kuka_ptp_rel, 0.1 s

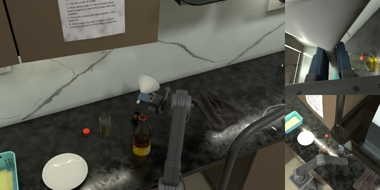R joints 33 39 98 104 80 -66, 507 -104 182, 77 64 4, 23 -22 -95, 17. Camera -607 398 1336, 67 -30 -68, -40 -92 2

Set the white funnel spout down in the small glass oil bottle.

PTP_REL {A1 -1.84, A2 -0.13, A3 -0.58, A4 -0.53, A5 0.30, A6 -6.30}
GRIP(0.3)
